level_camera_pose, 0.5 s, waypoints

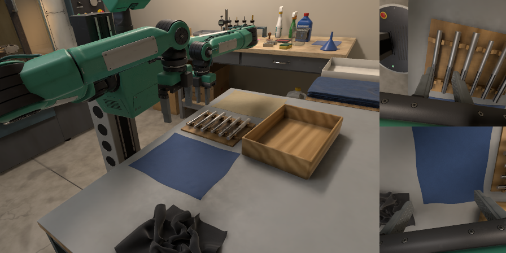R -51 298 657, 0 100 0, 48 0 88, 110. L 31 410 980, 1 100 0, 80 -1 -60, 34. Base. Camera 514, -3 48 88, 100 6 0
R487575414500600500548500588110 L508603495501600500580499440034 B500500500

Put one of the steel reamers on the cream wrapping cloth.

L502615496501600500580499440034
